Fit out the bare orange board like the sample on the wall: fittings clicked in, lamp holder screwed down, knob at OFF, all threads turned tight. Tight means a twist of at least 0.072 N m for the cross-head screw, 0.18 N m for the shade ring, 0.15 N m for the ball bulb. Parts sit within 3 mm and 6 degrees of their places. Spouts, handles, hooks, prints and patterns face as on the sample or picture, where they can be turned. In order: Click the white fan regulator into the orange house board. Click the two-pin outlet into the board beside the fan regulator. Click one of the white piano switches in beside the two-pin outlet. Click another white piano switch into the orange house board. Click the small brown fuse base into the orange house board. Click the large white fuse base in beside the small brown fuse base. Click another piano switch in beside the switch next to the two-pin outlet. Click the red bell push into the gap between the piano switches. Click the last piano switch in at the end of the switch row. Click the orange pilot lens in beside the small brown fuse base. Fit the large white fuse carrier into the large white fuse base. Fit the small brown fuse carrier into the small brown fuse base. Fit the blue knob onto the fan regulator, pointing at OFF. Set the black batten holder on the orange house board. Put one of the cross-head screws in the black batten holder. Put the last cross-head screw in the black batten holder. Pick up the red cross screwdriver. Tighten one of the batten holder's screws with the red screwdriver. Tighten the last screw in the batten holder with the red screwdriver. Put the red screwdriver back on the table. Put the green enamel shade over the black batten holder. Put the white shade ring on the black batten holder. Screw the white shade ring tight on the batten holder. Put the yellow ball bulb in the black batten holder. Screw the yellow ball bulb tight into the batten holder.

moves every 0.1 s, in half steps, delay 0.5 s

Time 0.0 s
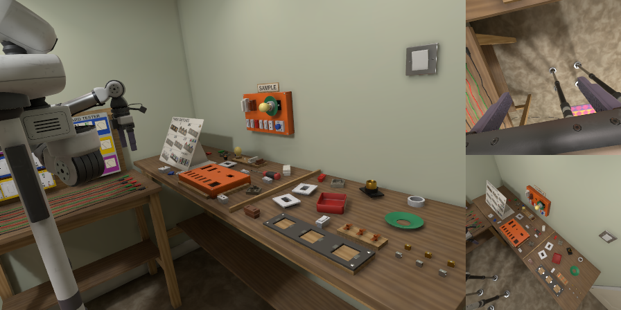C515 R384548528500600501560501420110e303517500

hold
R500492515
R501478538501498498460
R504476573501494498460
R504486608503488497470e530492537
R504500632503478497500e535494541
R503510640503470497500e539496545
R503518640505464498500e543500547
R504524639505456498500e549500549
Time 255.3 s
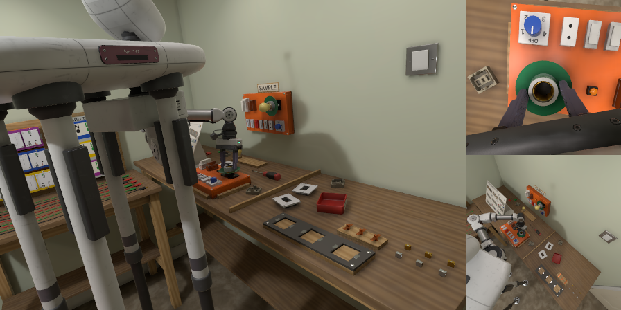C515 R479589552489598486415499553053e396522554

R500500500500396500500e496520505
R500502500500396500500
R500500500500412500487
R500500500500450500500
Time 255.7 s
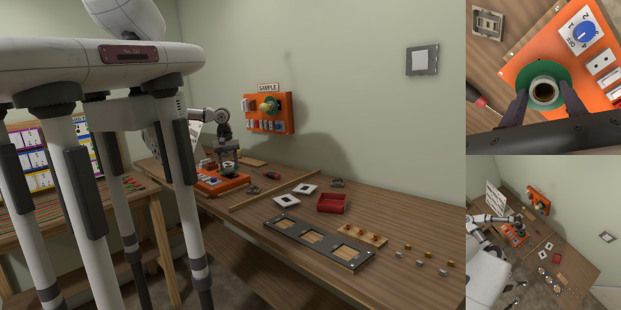C515 R480589552500600501405500470053e392513548

hold
hold
hold
hold
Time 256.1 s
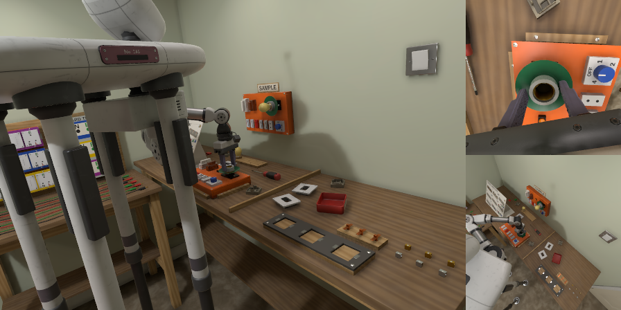C515 R480590552500600501450501413053e392513548

R500500500500518500500
R500500500500562500494
R502500501500602500500
R502500501500618500500
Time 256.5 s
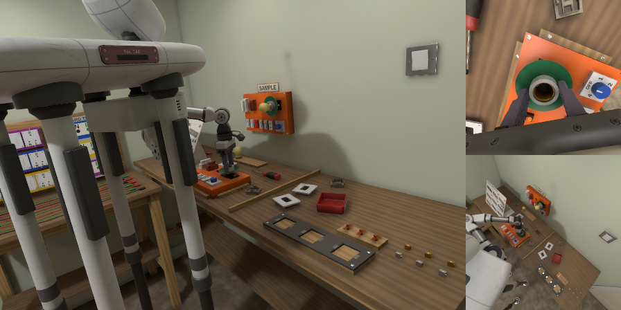C515 R480590552500600501463501407045e392512548

R501500503498620499500e496538509
R501500503498620499500
R502500501500620500500
R500500500500620500500
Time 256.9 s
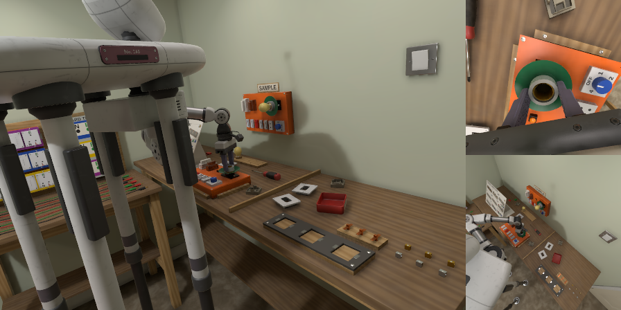C515 R480590552500600501445501416045e391513548

R502500501500622500500
R502500501500622500500
R502500501501620498500
R502500501501620498500e498530504
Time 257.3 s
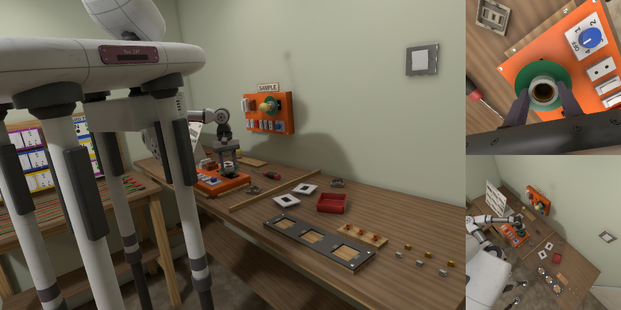C515 R480590552500600500400500498045e390522550

R502500501500620500500
R502500501500620500500
R502500501500620500500
R502500501498622499500
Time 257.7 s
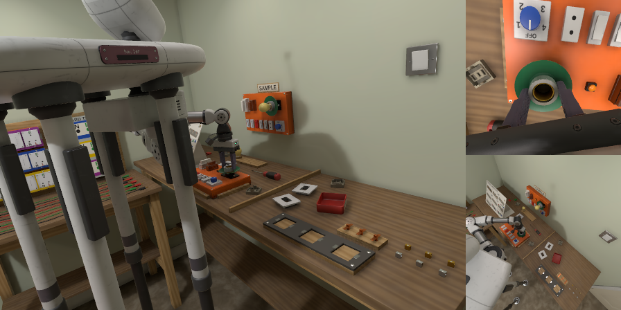C515 R479590552499600501435499576045e390526551

R502500501498622499500
R500500500500620500500
R500500500500620500500e501524503
R500500500498620499500
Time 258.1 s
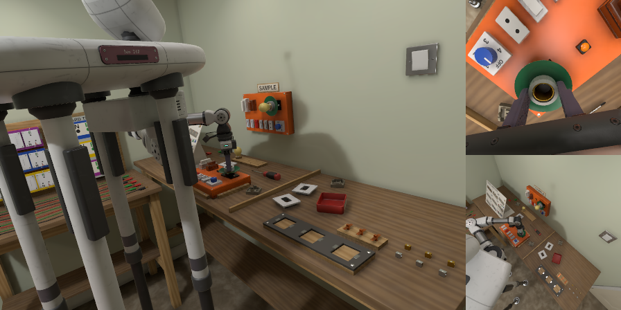C515 R479590552499600501506499600045e390530552

R500500500500620500500
R500500500500620500500
R500500500500622500500
R500500500500622500500
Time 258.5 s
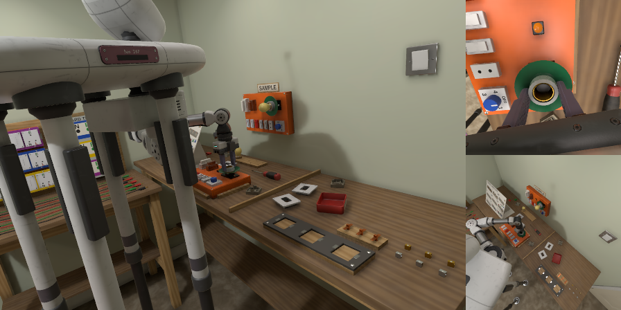C515 R479590552500600501581500559045e390534552

R500500500500620500500e506520502
R500500500500620500500
R500500500500602500500
R500500500500558500500
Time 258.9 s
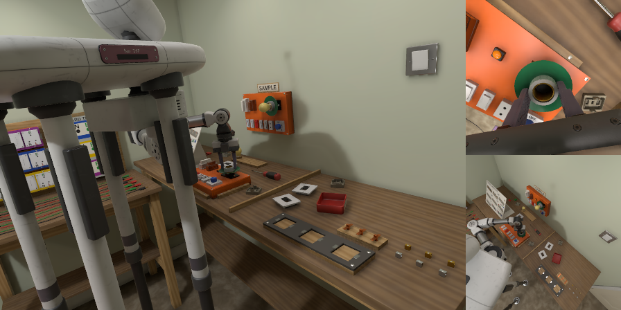C515 R479590552500600501597500476045e390538552

hold
hold
R500500500500500500510
R500500500500500500508
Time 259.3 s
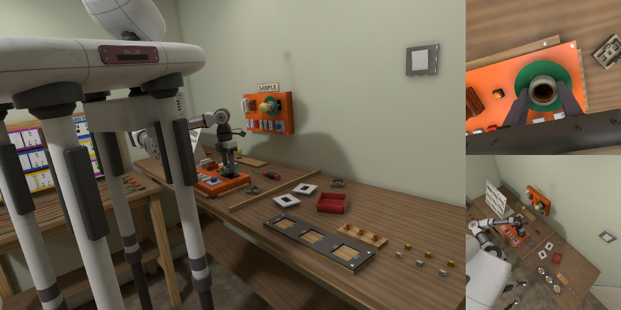C515 R479590552500600501534501406045e390542553

hold
hold
hold
hold
R500500500500496500500
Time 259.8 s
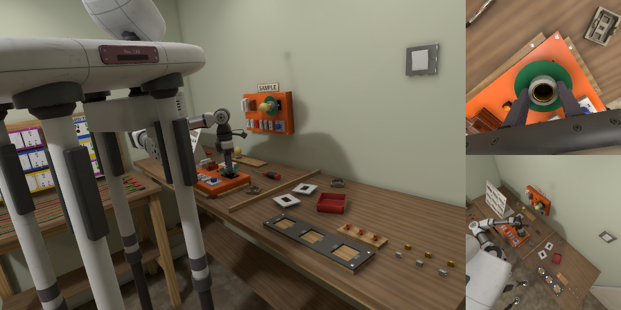C515 R479590552500600501519501402045e390542553

R500500500500460500500
R500500500500416500500
R500500500500388500500
R500500500500380500500
R500500500500380500500
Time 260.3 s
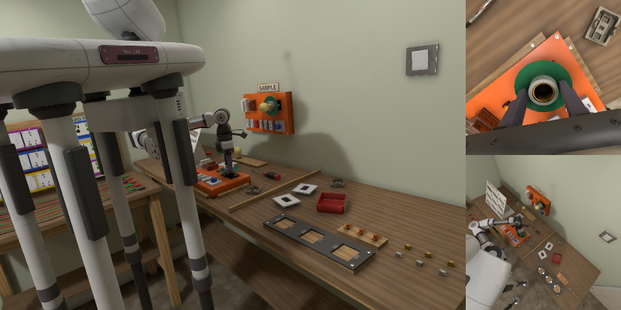C515 R479590552500600501519501402053e390542553

R500500500500380500500e498492499
R500500500500380500500
R500500500500380500500
R500500500500380500500
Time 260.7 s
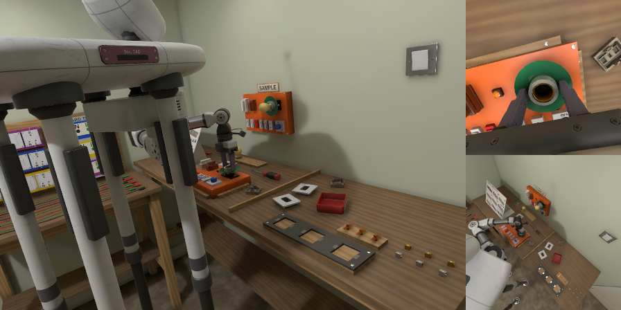C515 R480590552500600501573501432053e390539553

R500500500500380500500
R500500500500380500500
R500500500500380500500
R500500500500380500500
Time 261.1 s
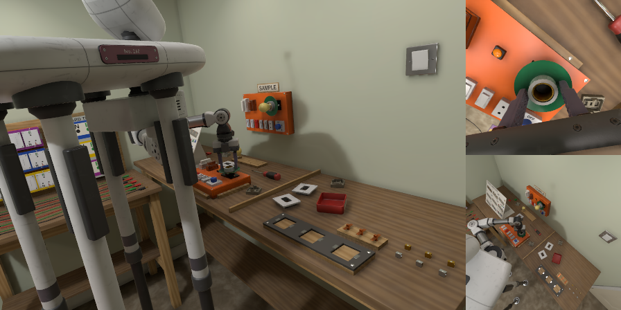C515 R480590552500600501600500501053e390538552

R500500500500380500500e499484497
R500498500500380500500
R500498500500380500500
R500500500500380500500
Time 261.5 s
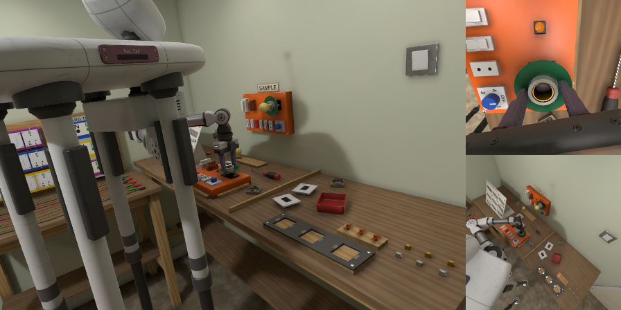C515 R480590552499600501554500584053e390532552

R500500500500380500500e497484497
R500500500500380500500
R500500500502380501500
R500500500502380501500
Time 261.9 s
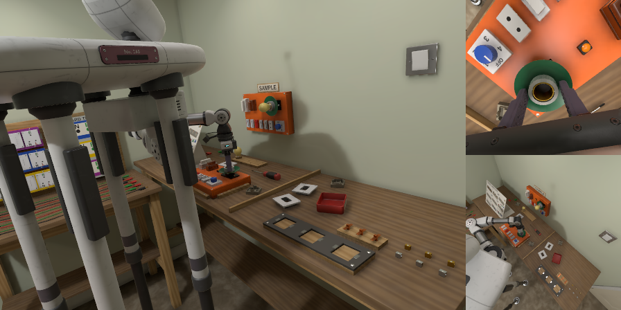C515 R480590552499600500470499596053e390528551

R500500500500380500500
R500500500500380500500e498478495
R500500500500380500500
R500500500500380500500
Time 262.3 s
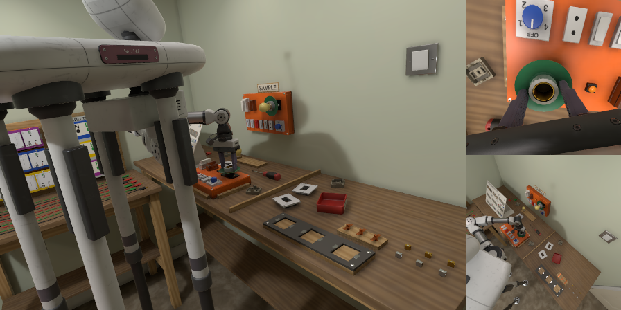C515 R480590552500600500408500538053e390524551

R500500500500384500500
R500500500500420500500
R500500500500466500500
hold
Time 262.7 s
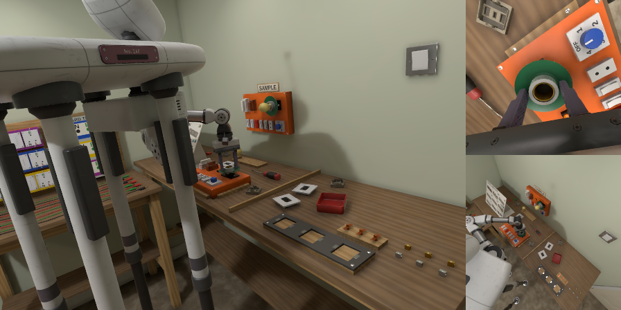C515 R480590552500600501407500464053e391519550

hold
R500500500500500500487
hold
hold
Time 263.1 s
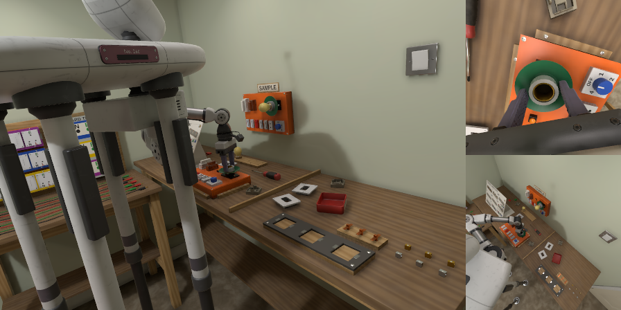C515 R480590552500600501458501409053e392514548

hold
hold
hold
R500500500500504500500
R500500500500540500495
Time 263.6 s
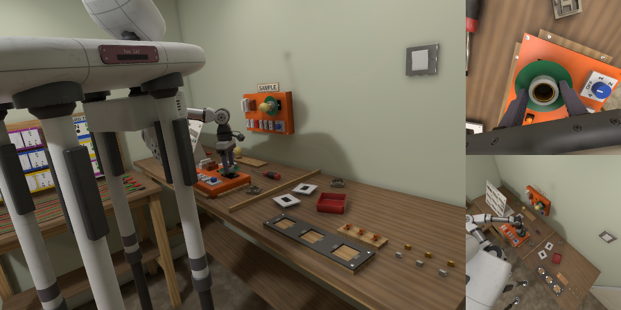C515 R480590552500600501461501408046e392513548

R500500500500586500500e495528507
R500500500500612500500
R500500500500620500500
R500500500500620500500
R500500500500620500500
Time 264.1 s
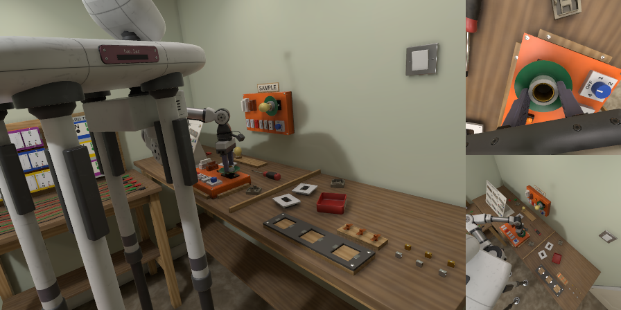C515 R480590552500600501460500408045e392513548

R500500500500620500500
R500500500500622500500e498530506
R500500500500622500500
R502500501500620500500
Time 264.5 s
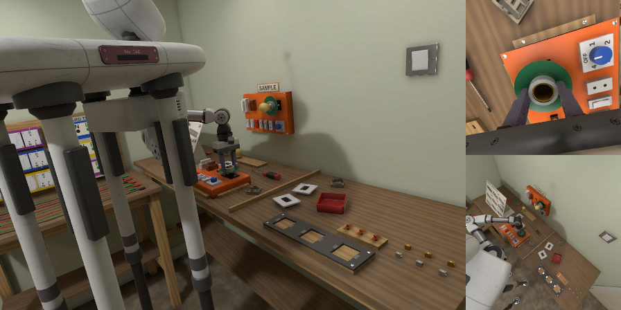C515 R480590552500600501409500458045e391519550

R502500501500620500500
R502500501498620499500
R502500501498620499500
R502500501500620500500
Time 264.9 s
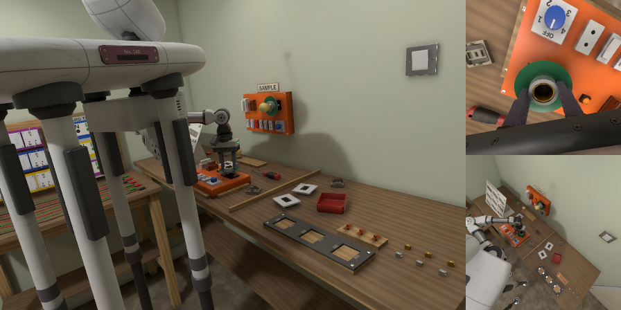C515 R479590552500600501410499543045e390525551

R502500501500620500500e500528504
R502500501498622499500
R502500501498622499500
R500500500498620499500
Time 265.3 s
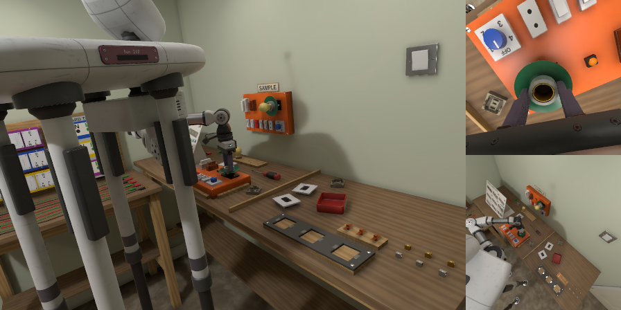C515 R479590552500600501475499597045e390529551

R500500500500620500500
R501500498500620500500
R501500498500620500500
R501500498500620500500
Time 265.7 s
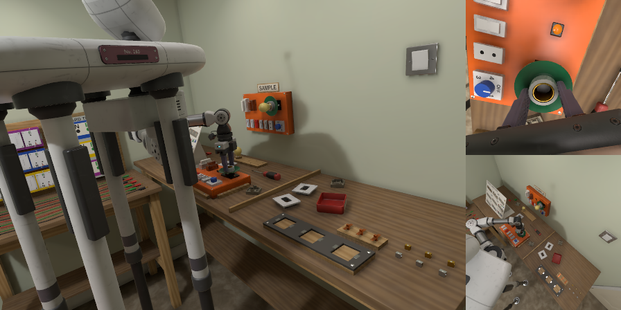C515 R479590552499600501559500581045e390534552

R500500500500622500500
R500500500500622500500e506522502
R500500500500620500500
R500500500500616500500
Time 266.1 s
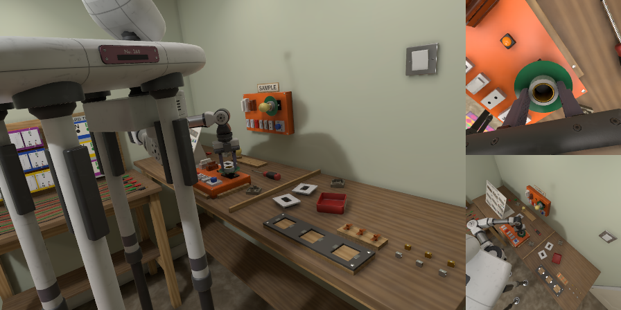C515 R479590552500600501600500507045e390537552

R500500500500582500500
R500500500500536500500
hold
hold
